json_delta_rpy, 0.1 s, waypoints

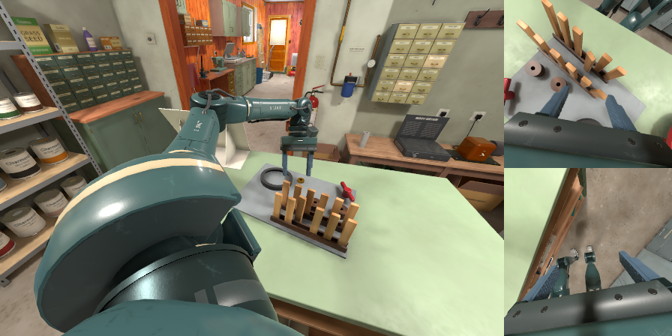R 379 -171 1079, 0 0 -100, 0 -100 0, 110. L 432 450 1017, -21 -39 -90, -88 47 0, 69. Base. Head 63 35. Camera 70 78 1388, 37 72 -58, 89 -46 0

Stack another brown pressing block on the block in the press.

{"right": {"position": {"x": 0.0, "y": -0.8, "z": -0.8}, "rotation": {"roll": 0.1, "pitch": 0.0, "yaw": 0.0}}, "left": {"position": {"x": 48.7, "y": -36.4, "z": -40.0}, "rotation": {"roll": 0.0, "pitch": -0.1, "yaw": -18.5}}, "base": {"forward": -0.2, "left": 0.0, "turn_left": 0.0}, "head": {"pan": -0.6, "tilt": -0.1}}
